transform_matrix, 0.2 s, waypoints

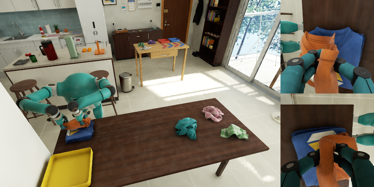R 498 -63 130, -31 0 -95, -95 1 31, 5, tips 0 -12 145, 12 10 147, -12 10 147. L 493 73 133, -32 0 -95, 95 0 -32, 2, tips 0 10 145, 12 -9 148, -12 -9 148. Base. Camera 1387 391 959, -81 14 -58, 20 98 -5
right matrix: -0.006 -0.950 -0.313 0.498 -1.000 0.008 -0.005 -0.063 0.007 0.313 -0.950 0.130; gripper: 0.005; thumb: 0.000 -0.012 0.145; index: 0.012 0.010 0.147; middle: -0.012 0.010 0.147
left matrix: -0.002 0.946 -0.323 0.493 1.000 0.003 0.002 0.073 0.003 -0.323 -0.946 0.133; gripper: 0.002; thumb: 0.000 0.010 0.145; index: 0.012 -0.009 0.148; middle: -0.012 -0.009 0.148
base: 0.000 0.000 0.000

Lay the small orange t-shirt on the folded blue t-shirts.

right matrix: -0.005 -0.933 -0.360 0.511 -1.000 0.008 -0.008 -0.064 0.010 0.360 -0.933 0.114; gripper: 0.000; thumb: 0.000 0.000 0.139; index: 0.012 -0.002 0.142; middle: -0.012 0.000 0.142
left matrix: -0.002 0.931 -0.364 0.507 1.000 0.003 0.002 0.073 0.003 -0.364 -0.931 0.118; gripper: 0.000; thumb: 0.000 -0.005 0.139; index: 0.012 0.006 0.141; middle: -0.012 0.005 0.142
